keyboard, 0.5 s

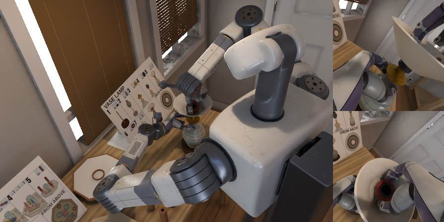R 38 812 907, 0 100 1, 29 -1 96, 48, tips 15 14 124, 23 78 125, 6 77 125, -10 42 56, -22 42 51. L 33 909 907, 95 31 -3, -3 0 -100, 36, tips 14 -20 124, 24 -69 126, 6 -73 126, -10 -43 56, -22 -42 51. Base. Camera 1066, -6 67 74, 100 9 0

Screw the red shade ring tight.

R> q5 z5 thumb -3 -30 5 index 0 17 2 middle 0 15 3 L> x15
